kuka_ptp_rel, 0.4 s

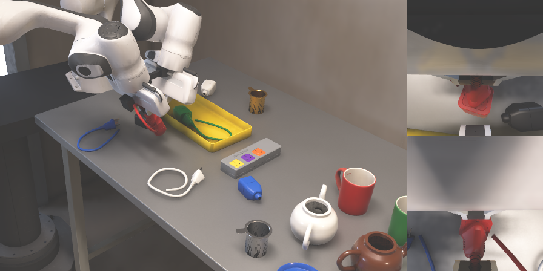R joints 24 58 35 63 -11 54 -52, 603 241 128, -9 37 -92, 98 17 -3, 9. L joints -26 11 28 132 28 37 -99, 593 300 122, 6 -37 -93, -98 -18 1, 0. Camera 1733 -436 861, -67 53 -53, 60 80 4

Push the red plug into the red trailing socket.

R: PTP_REL {A1 1.23, A2 1.01, A3 -0.49, A4 -2.22, A5 -0.32, A6 1.01, A7 0.44}
R: GRIP(0.0)
L: PTP_REL {A1 -0.35, A2 -0.07, A3 -0.21, A4 -0.01, A5 0.07, A6 0.28, A7 -0.55}
